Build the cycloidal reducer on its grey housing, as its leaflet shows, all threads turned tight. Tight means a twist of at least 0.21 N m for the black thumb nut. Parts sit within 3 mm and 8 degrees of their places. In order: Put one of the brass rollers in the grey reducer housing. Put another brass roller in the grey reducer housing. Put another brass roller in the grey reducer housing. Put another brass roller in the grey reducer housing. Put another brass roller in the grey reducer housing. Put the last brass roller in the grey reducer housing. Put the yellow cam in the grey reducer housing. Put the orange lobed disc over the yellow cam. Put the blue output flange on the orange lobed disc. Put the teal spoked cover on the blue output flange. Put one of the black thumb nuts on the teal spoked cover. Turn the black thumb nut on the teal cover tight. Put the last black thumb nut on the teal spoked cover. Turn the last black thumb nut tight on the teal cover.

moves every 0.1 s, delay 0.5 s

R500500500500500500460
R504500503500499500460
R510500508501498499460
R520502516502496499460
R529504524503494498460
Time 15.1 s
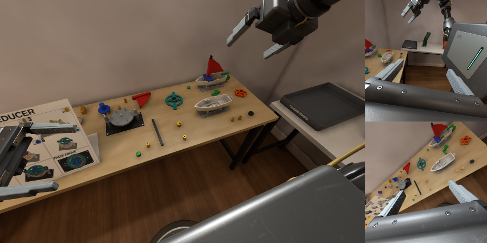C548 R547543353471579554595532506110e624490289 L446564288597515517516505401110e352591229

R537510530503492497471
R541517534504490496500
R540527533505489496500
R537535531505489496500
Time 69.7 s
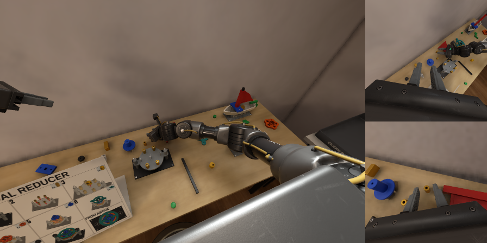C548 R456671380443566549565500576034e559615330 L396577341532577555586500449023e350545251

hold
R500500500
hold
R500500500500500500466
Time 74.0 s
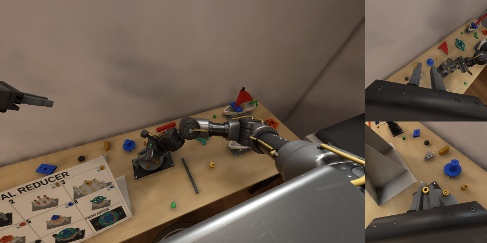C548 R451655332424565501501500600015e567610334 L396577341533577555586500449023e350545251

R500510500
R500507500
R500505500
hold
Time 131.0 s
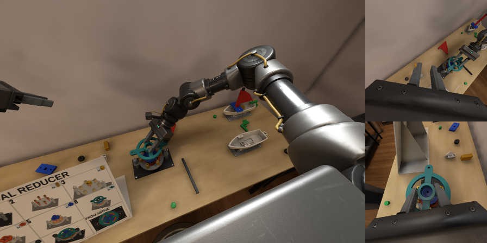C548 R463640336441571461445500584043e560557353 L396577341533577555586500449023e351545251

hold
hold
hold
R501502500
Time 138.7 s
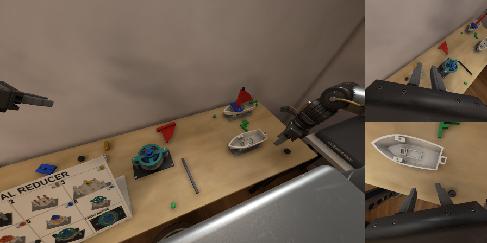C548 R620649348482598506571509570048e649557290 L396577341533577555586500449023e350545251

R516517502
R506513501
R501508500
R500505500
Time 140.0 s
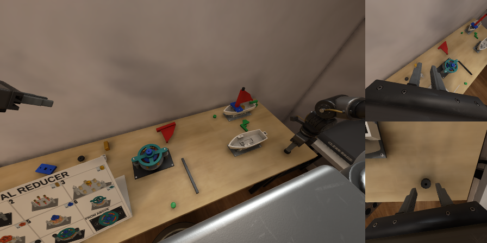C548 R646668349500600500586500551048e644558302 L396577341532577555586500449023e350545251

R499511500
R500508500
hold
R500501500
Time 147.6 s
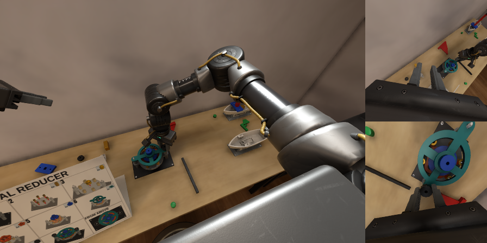C548 R481653343499600499413500550028e535556350 L396576341532577555586500449023e350545252

R500501501500563499500e500501499
R500501501500563500500e500500501
R500501501500563500500
R500501500500563499500e498499499
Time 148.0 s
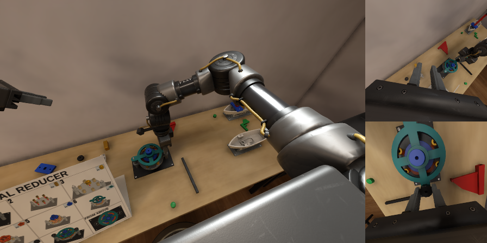C548 R481652343499600499476501597028e536559350 L396576341532577555586500449023e350544252

R500501500499562499500
R500501500499563500500e498497500
R500501500500563500500e498500500
R500501500500562499500e500501500
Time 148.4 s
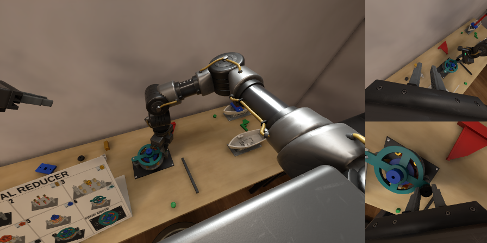C548 R481654343499600499555501583028e536560350 L396577342533577555586500449023e350545251

R500501500499562500500e499500500
R500501500500562500500
R500501500500563500500e499498500
R500501500500563500500
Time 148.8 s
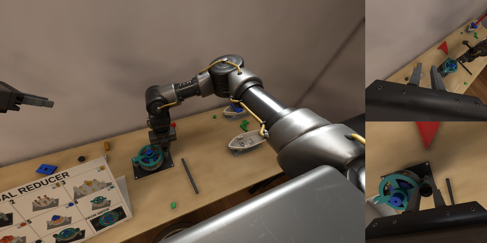C548 R481654343499600499599501515028e536561350 L396578341532577555586500449023e350545251

R500501500499562500500e498498500
R500501500499562500500e500500500
R500501500500562500500e498497500
R500501500500563500500e499500500
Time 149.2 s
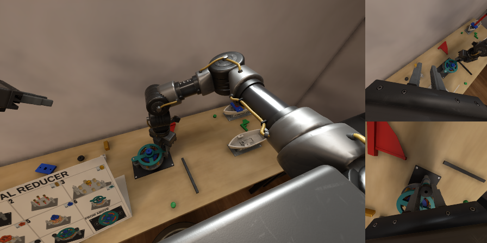C548 R481654343500600500578500438028e536560350 L396577342533577555586500449023e350545251

R500501499500563500500
R500501499500562500500e501508499
R500501500500559500500
R500501500500540500500
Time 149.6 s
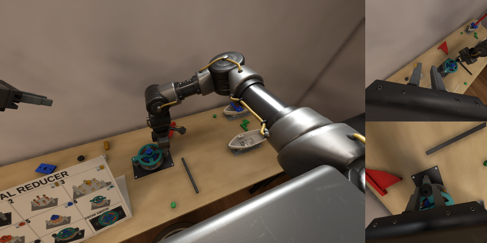C548 R481653343500600500508500400028e536559350 L396577342533577555586500449023e350545251

hold
hold
hold
R500501500500477500510
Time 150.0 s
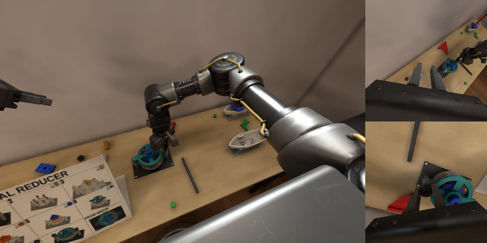C549 R481654343500600500425500434028e536562350 L396577341533577555586500449023e350545251

R500501500500454500508
R500501500500438500500
R500500500500436500500e494484500
R500499500500437500500
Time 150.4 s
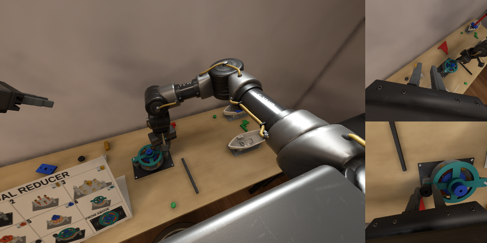C548 R481654343500600500411500455028e537564350 L396578341532577555586500449023e350545251

R500499499500437500500
R500499499500437500500
R501500500500437499500e493485498 Le500500500
R501500501500437499500
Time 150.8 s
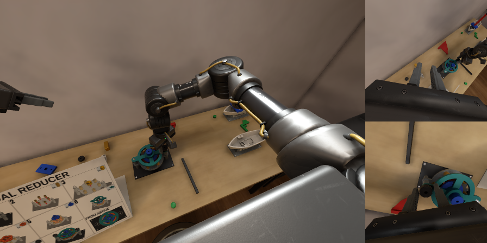C548 R481655343500600500441500419038e536562350 L396578341533577555586500449023e350545251

R500500500500438500500
R500499499500438500500e494485498
R500499500500437500500
R500499500500437500500
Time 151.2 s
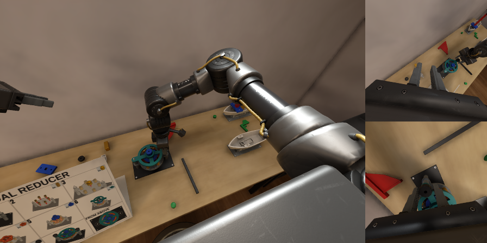C548 R481655343500600500520500402036e534556350 L396578341533577555586500449023e350545251

R500500500500438500500e492484496
R500500500500438500500e494489497
R500500500500438500500
R500500500500438500500e500499500
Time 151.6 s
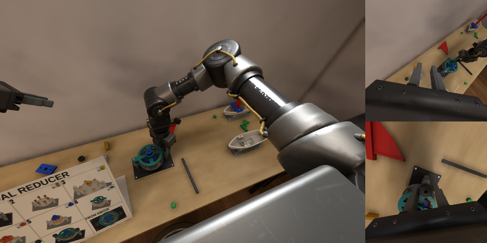C548 R481655342500600500586500449036e532551349 L396578341533577555586500449023e351545251

R501500500500438500500e500500500
R501500500500437500500e502504501
R500500500500437500500
R500500500500437500500e500502500
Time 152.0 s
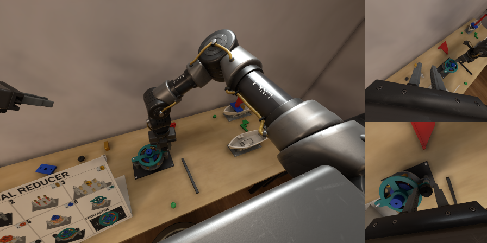C548 R481654343500600500596500529036e528545347 L396578341533577555586500449023e350545251

R500499500500438500500
R500500500500438500500e502503501
R500500500500437500500e500501500
R500500500500438500500e502504501
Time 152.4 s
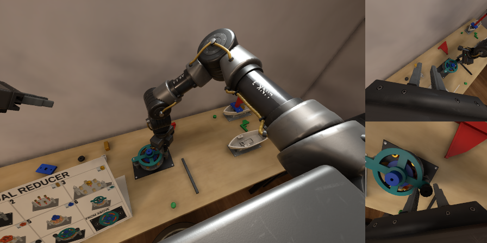C548 R481655343500600500544500590036e528545347 L396578341533577555586500449023e350545251

R500500500500437500500
R500500500500438500500
R500499500500441500500
R500499500500461500500
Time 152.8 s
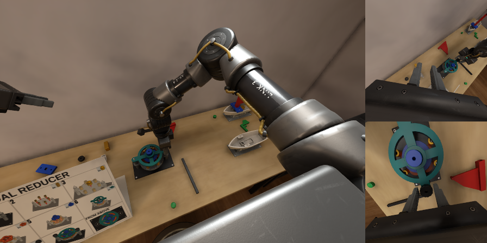C548 R481655343500600500463500593036e528544347 L396578341533577555586500449023e350545251

R500500499500482500500
hold
hold
hold
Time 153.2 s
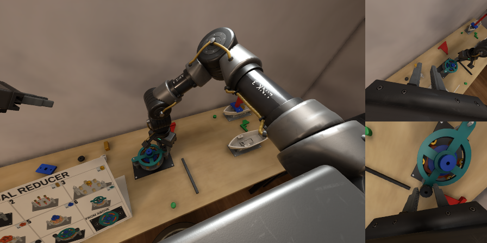C549 R481655343500600500407500536036e527544347 L396578341533577555586500449023e350545251

R500499500500523500464
R500500500500545500500
R501500500500560500500
R500500500500561500500
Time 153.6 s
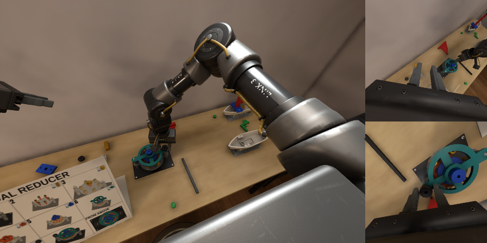C548 R481655343500600500400500501036e526541346 L396578341533577555586500449023e350545251

R500500500500561500500
R500500500500561500500
R501500500500561501500
R501500500500561501500e507512503 Le500501500
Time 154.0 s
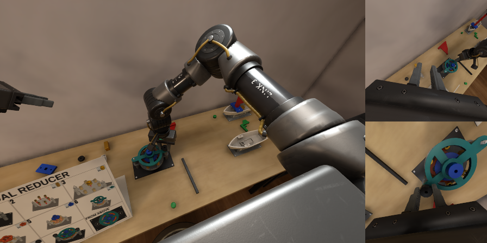C548 R481654343500600500404500527029e527543347 L396578341533577555586500449023e351545251

R501500500500561500500
R501500500500561500500
R501500500500562500500
R501500499500562500500
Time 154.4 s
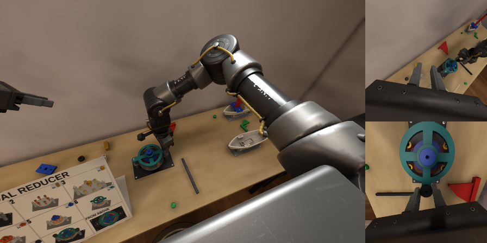C548 R481654343500600500453500588029e531549348 L396578341533577555586500449023e351545251

R501500499500561500500
R501500499500560500500
R500500499500561500500e503509500
R500500499500561500500e501501500
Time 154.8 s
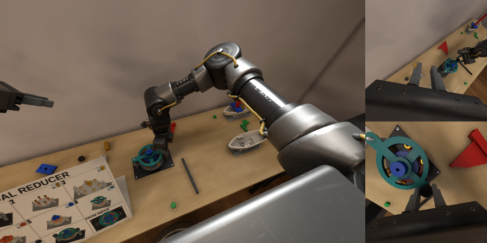C548 R481655343500600500531500595029e534554349 L396578341533577555586500449023e351545251

R500500499500561501500
R500500499500561500500e501498500
R500500499500561500500e501500500
R500500499500561501500e499496500
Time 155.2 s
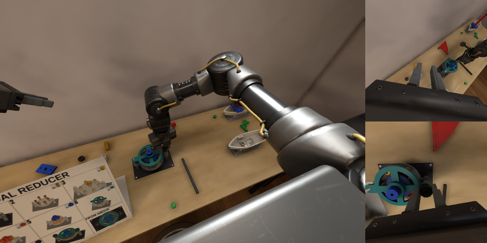C549 R481655343500600500590500543029e536560350 L396578341533577555586500449023e351545251

R500500499500561501500e499499500
R500500499500561500500
R499500499500561500500e501501500
R499499499500561501500e500502500
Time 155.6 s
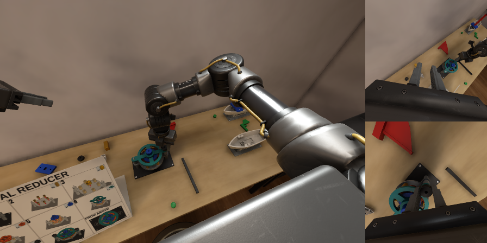C549 R482654343500600500593500464029e536560350 L396577341533577555586500449023e351545251

R499499499500561501500e498496500
R499499500500561501500
R499499500500561501500e503505501
R499499500500557500500
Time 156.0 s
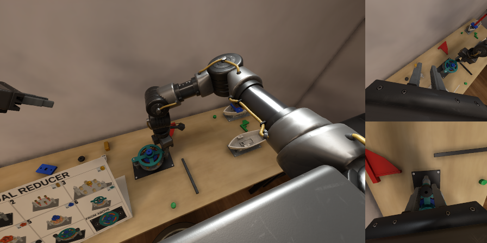C548 R482655343500600500538500408029e536561350 L396578341533577555586500449023e350546251

R499499500500539500500
hold
hold
hold
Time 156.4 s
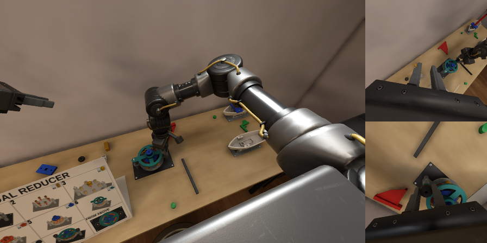C548 R481655343500600500460500409029e536561350 L396578341532577555586500449023e350546251

hold
R500499500500478501510
R500499500500455500507e498489500
R500499500501440500500
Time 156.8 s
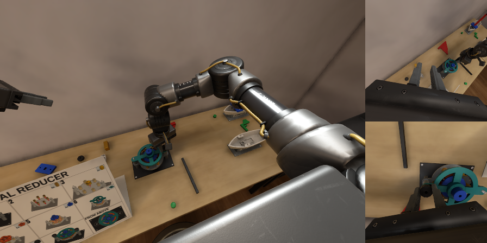C549 R481654342500600500418500442029e536562350 L396577341533577555586500449023e350545251

R499499500501439500500
R499499500500439500500e494484499
R499499500500439500500
R500499500500439500500
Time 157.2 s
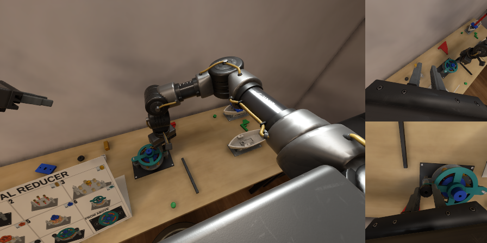C548 R481654343500600500423500437029e537562350 L396577341533577555586500449023e350545251

R501500500500439500500
R501500500500439500500e493484498
R501500500501439500500
R500500500501440500500
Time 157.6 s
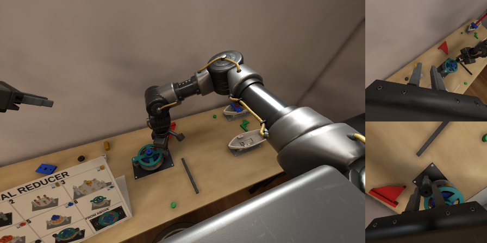C548 R481654343500600500491500400031e535558350 L396577341532577555586500449023e350545251

R500500499500439500500
R500500500500439499500
R500500500500439500500e490484495
R500500500500439500500e494491497
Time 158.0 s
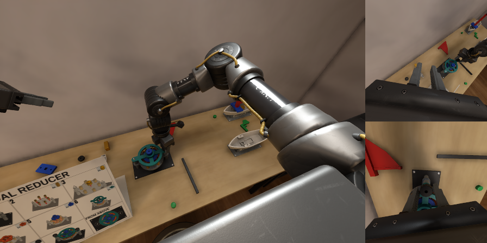C549 R481655343500600500566500425036e533553349 L396578341533577555586500449023e350545251

R500499500500440500500e499496499
R500499500500439500500e502502501
R501500500500439500500
R501500500500439500500e500501500
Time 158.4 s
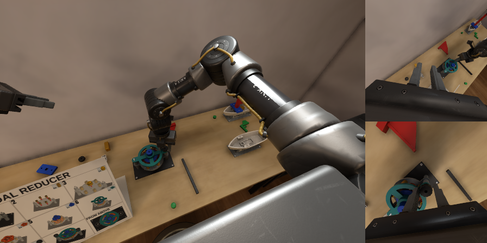C548 R482656343500600500600500496036e530549348 L396579341533577555586500449023e350546251

R500500499500439500500e500500500
R500500500500439500500e502503501
R500500500500439500500
R500500500500439500500e500501500
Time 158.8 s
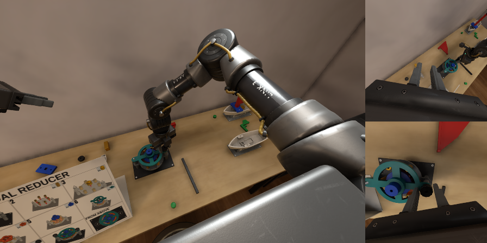C548 R481654343500600500572500569036e528545347 L396578341533577555586500449023e351545251

R500499500500438500500
R500499500500439500500e502502501
R500500500500439500500
R500500499500439500500
